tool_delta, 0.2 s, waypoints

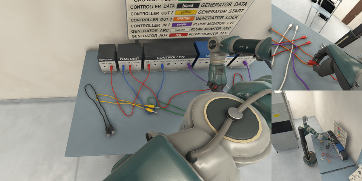R 411 570 344, 12 99 -4, 1 -4 -100, 7, tips 14 38 123, 24 60 125, 6 60 124, -10 41 59, -21 40 54. Base. Head -37 60. Camera 1441, 0 87 49, 100 0 0

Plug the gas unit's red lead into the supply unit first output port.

R495500495499500500493t503513495i498491497m500496498r500501497l500501498 B500500500 E500500
